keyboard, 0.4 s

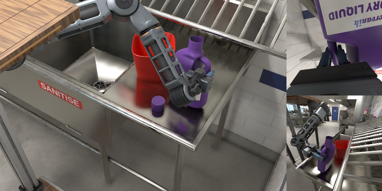R 246 834 935, 53 27 80, -84 3 54, 24. Camera 1891, 0 72 70, 100 1 0

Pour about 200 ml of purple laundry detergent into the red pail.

> x23
